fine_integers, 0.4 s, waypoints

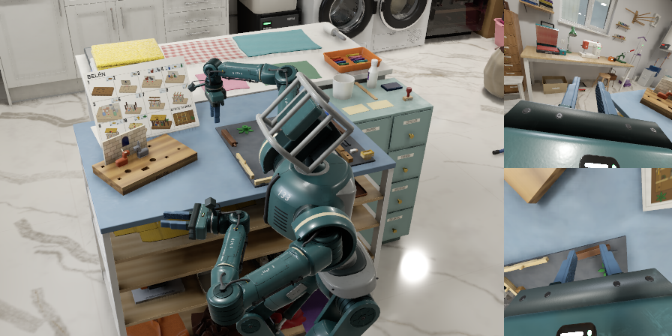R 231 -678 119, 0 -1 -100, 16 -99 1, 43. L 455 13 176, 97 -26 0, -26 -97 -1, 30. Base. Camera 449 1352 1225, -15 -82 -55, -98 18 0
23096,-67763,11918,31228,2517,-52,4282,45501,1330,17587,20809,-2853,20932,3049,0,0,0

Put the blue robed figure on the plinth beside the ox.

23039,-67783,11917,31230,2517,-31,4282,45443,1306,17622,20807,-2857,20939,3049,-11333,-1720,15
